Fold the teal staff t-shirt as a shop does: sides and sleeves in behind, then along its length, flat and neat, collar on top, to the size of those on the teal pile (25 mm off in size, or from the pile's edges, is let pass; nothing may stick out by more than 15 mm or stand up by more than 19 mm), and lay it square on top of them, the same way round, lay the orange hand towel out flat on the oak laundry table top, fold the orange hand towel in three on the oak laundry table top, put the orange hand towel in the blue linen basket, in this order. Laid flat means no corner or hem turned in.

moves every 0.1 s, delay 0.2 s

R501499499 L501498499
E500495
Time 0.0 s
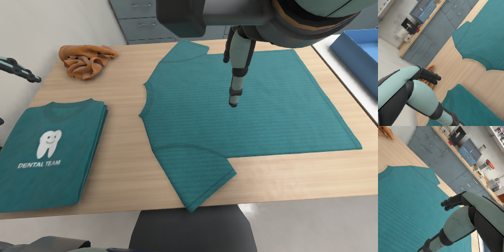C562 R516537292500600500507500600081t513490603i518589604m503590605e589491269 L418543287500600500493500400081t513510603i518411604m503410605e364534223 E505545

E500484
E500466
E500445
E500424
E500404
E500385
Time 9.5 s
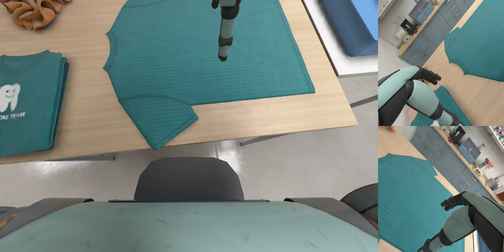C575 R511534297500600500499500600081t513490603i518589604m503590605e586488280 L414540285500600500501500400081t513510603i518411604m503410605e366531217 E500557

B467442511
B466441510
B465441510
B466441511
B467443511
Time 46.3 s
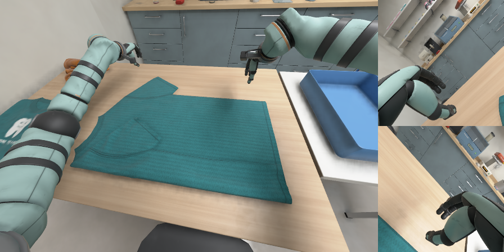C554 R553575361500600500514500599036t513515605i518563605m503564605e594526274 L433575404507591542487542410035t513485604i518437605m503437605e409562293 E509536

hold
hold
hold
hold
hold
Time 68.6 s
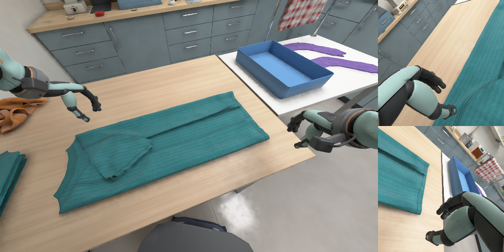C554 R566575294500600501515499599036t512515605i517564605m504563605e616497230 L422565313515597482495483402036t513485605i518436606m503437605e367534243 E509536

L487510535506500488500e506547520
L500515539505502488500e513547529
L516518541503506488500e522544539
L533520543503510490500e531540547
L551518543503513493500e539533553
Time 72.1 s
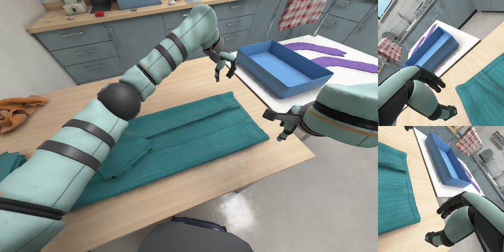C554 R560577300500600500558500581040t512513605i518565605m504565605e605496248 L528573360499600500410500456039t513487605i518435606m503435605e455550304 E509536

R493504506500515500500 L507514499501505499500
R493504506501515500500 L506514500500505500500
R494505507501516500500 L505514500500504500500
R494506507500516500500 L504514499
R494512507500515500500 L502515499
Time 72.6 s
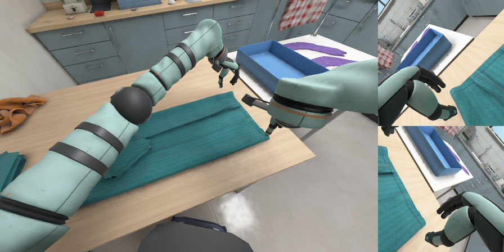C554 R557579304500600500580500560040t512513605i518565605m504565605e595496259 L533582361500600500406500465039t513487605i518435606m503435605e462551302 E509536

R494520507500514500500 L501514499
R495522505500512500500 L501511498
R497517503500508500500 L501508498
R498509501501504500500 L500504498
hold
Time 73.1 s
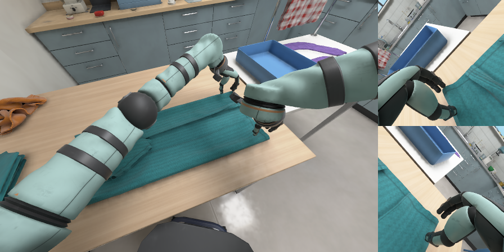C554 R554589308500600500593500536040t512513605i518565605m504565605e586502270 L535590361500600500406500466039t513487605i518435606m503435605e465555300 E509536

R500499499500500500500 L498498497
hold
hold
R499500499 L499500497
R499503499 L499503496
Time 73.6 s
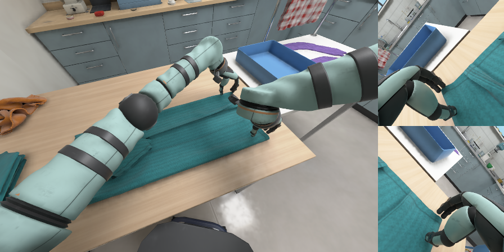C554 R554591309500600500594500534040t512513605i518565605m504565605e585504272 L535591362500600500406500466039t513487605i518435606m503435605e465555301 E509536

R499505499 L498505495
R499506499 L498505495
R499506499500501500500 L499505495
R499506500 L499505495500501500500
R499504500 L499503496
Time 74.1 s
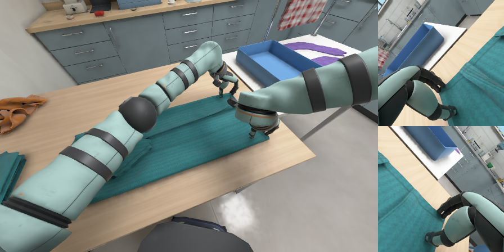C554 R554594309500600500594500534040t512513605i518565605m504565605e584506273 L535594360500600500406500466039t513487605i518435606m503435605e464558300 E509536

hold
hold
Lm500499500
hold
L498499498
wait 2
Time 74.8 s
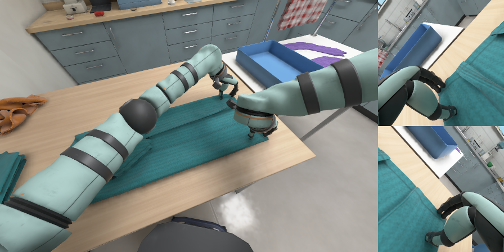C554 R554596309500600500594500533040t512513605i517566605m504565605e584507274 L535596360500600500406500467039t513487605i518435606m504435605e463559300 E509536

Lm500499501
R499499499i501500500 L499500498
R499500499 L499501498
R499501500 L499502498i499500499
L499503498m500498500
hold
R500501499
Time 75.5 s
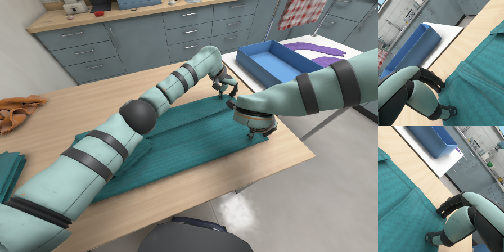C554 R554596309500600500594500533040t512513605i518566605m504566605e584508275 L535596360500600500406500467039t513487605i518434605m504435605e463560301 E509536

Rt501500500
R500501500i500499501 L499502499i500501501
hold
Ri499499500 Lm500498501
Ri499500500 Lt500501499i501501500
Rm499500500
Li501501500
Lt500501500
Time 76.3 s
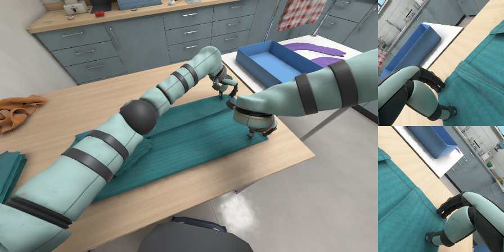C554 R554596310500600500594500533040t513513605i518565606m503565605e584508275 L535597360500600501406501467039t513487604i518434605m503435605e463560301 E509536

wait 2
Rt500504500i500495500m501497501 Lt500497501i500505500m500503501
Rt500505500i500494500m501496501 Lt500495501m500504501
R500502499m501495500 Li500505500m500505500
R499502499t500505500i500493500m500495500 L498503499t500495500i500506500m500505500
R499501499t500505500i500493500m500495500 Lt500495500m500505500
Ri500493499m500495500 Lt500494500i500506500m500505500
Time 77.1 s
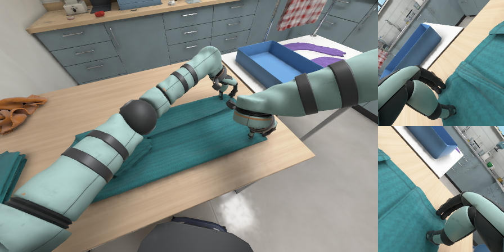C554 R554596310500600500594499533033t513516605i517561606m504562605e584508275 L535597360501600501406501467033t512485605i518438605m503439605e463560301 E509536

Rt500505500i500492499m500495500 L499502499i500506500m500505500
R500502500t500506499i500493499m500495500 Lt500494500i500506500m500505500
Rt500506500 Lt500493500i500506500m500505500
Rt500506500i500495500m500496501 Lt500493500i500507500m500505500
R500501499t500505500i500495500m500496501 Lt501493499i500507499m500505500
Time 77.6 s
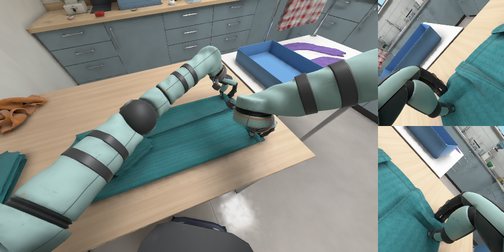C554 R554596310500600500594500533020t512521605i517553605m504554605e584508275 L535596360500600500406501467023t512481605i518445606m503446605e463560301 E509536

Rt500507499i500495500m500495500 Lt501492499i500507499m500505500
Rt500508500i500493500m500494500 Lt500492499i500507499m500505500
Rt500507499i500492499m500494499 Lt500495500m500505500
Rt500502500i500497499m500494500 Lt500498500i500502500m500506500
Rm500494500 Lt500498499m500506499
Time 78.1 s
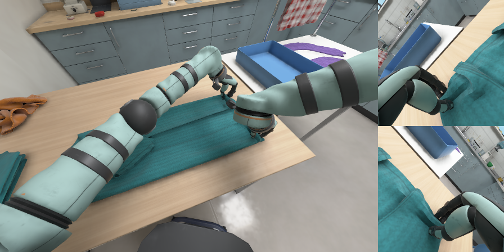C554 R554596310500600500594500533012t512525605i518550607m504549606e584508275 L535596360500600500406500467011t512475605i518451606m503452606e463560301 E509536

Rt501502499m500494500 Lm500506499
Rm500494499 Lm500507499
Rt502514497i500493498m500497498 Lt501493499i499504499m500502499
Rt503525492i499486495m500494496 Lt502480495i499511496m501505497
Rt504534485i499480491m501491494 Lt503469488i498518492m501508494
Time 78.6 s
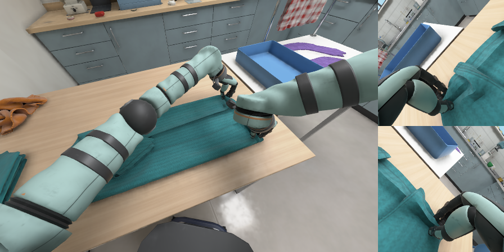C554 R554596309500600500594500533009t512524605i517547606m503543606e584508275 L535596360500600501406500467009t512477605i518453606m503458606e463560301 E509536

Rt505533484i499482490m501490494 Lt504466484i498520490m501510494
Lt504467484m501511494
hold
R501502500 Li497518490
Li497519490
L500503499m501511494
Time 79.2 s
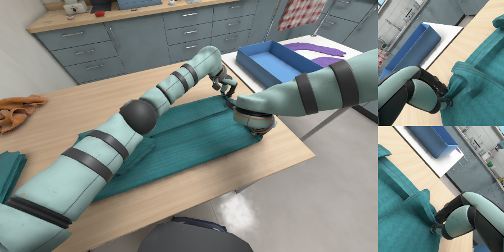C554 R554596309500600500594500533002t512528605i517542604m507543605e584508275 L535597360500600500406500467002t513472605i518456605m503458605e464560301 E509536

hold
Lt504467484
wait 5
L500502499
hold
hold
L499503499
hold
hold
R500497499 L499498499
R499492499 L498492499
R496483498 L496483498499499500500m501512494
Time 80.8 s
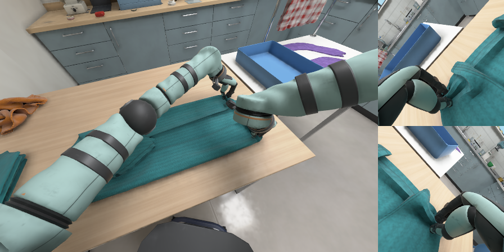C554 R553596309500600500594500533002t512528605i517542604m507543605e584508275 L535597360500600500406500467002t513472605i518457605m503458605e463560301 E509536

R494476496 L494475496i498520490
R493473495500499499500 L493472495
R492474496 L492473495
R491475497 L491475495t504466483m501512493
R491475497t504533484 L490476496i498520489
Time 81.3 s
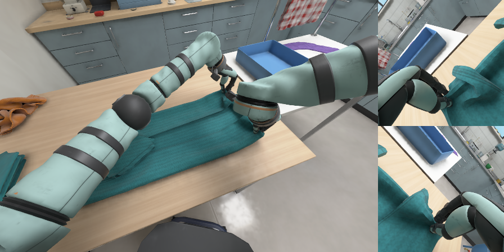C554 R551586308500600500594500534002t512528605i517542604m507543605e583502271 L533586359500600500406500466002t513472605i517457605m503459606e460557302 E509536

R490476496 L490476496
R489476495 L489475495
R488476495 L488475494
R487477495 L488477494
R486478495 L486478494
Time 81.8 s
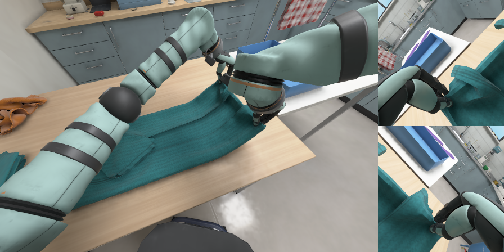C554 R545572306501600500594500534002t512528605i517542604m507543605e580494266 L527573357500600500406500466002t513472605i518457605m503459606e454552304 E509536

R486479495 L485479494
R485480494 L484480494
R484481493 L484481493
R487485494 L487484494
R491490496 L491489496
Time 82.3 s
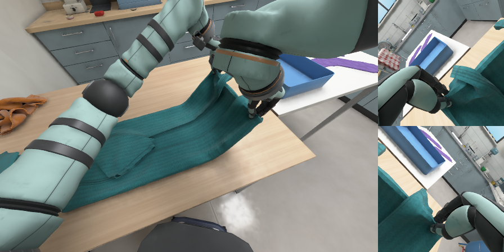C554 R538561303501600500594499534002t512528605i517542604m507543605e575488263 L519561354500600500406500466002t513472605i518457605m503459606e447548305 E509536

R496495498 L496494497
hold
L500499499
hold
hold
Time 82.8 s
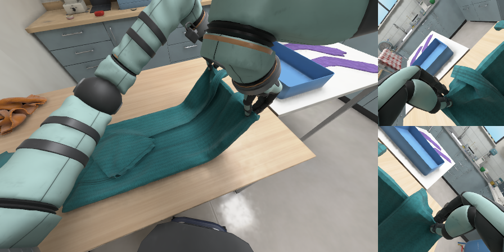C554 R534558302501600500594499534002t512528605i517542604m507543605e572485261 L516558353500600500406500466002t513472605i518457605m503459606e444547305 E509536

hold
hold
L501499499
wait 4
B499502500
B496508500
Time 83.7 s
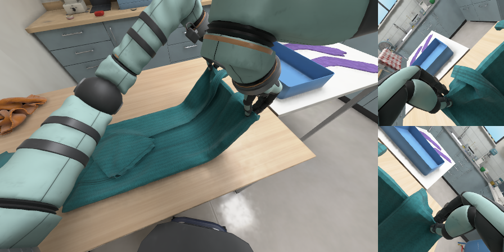C554 R534558302501600500594499534002t512528605i517542604m507543605e572485261 L516558353500600499406500466002t513472605i518457605m503459606e444547305 E509536

B492516500
B487524500
B483532500
B479539500
B476544500
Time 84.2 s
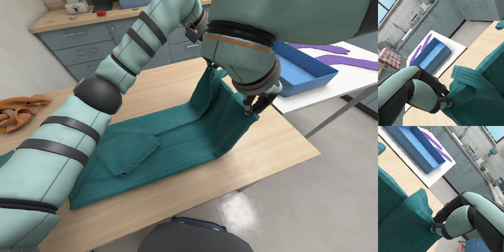C554 R534558302500600500594500534002t512528605i517542604m507543605e571485261 L516558352500600499406499466002t513472605i518457605m503459606e442547305 E509536

B474549500
B472554500
B470557500
B468558500
B468559500
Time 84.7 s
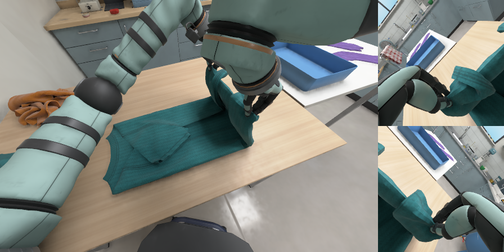C554 R534558302500600500594500534002t512528605i517542604m507543605e572485261 L516558353500600499406500466002t513472605i518457605m503459606e443547305 E509536

B469558500
B470556500
B471553500
B474549500
B477544500
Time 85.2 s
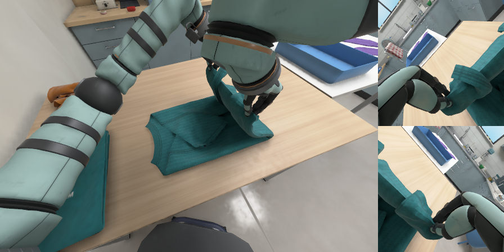C554 R534558302501600500594499534002t512528605i517542604m507543605e573486262 L516558353500600499406500466002t513472605i518457605m503459606e445547305 E509536

B480538500
B483532500
B487524500
B492515500
B496507500
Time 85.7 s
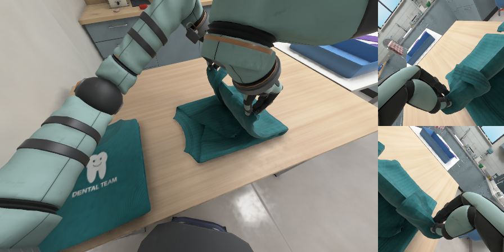C554 R535558302501600500594499534002t512528605i517542604m507543605e573486262 L517558353500600499406500466002t513472605i518457605m503459606e445547306 E509536

R503499500500500501500
R502499499
hold
hold
hold
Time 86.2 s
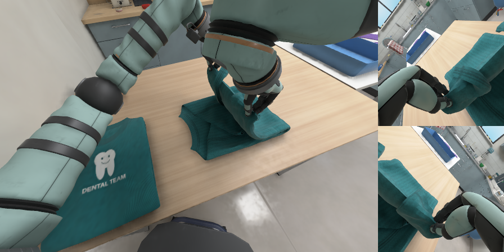C554 R534558302500600500594500534002t512528605i517542604m507543605e572486261 L517558353500600499406500466002t513472605i518457605m503459606e444547305 E509536

hold
hold
hold
hold
hold
